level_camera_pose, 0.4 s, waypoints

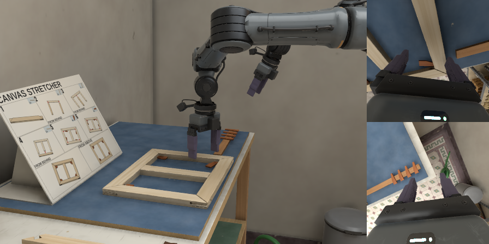R 288 279 1647, -36 90 22, 52 0 85, 60. L 69 406 1254, 0 100 -1, 71 1 70, 94. Base. Camera 460, 0 24 97, 100 -1 0
R572570662464590522552500585060 L517601564500600499571501570094 B500500500

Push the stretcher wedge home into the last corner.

L518605568500600500530500595094
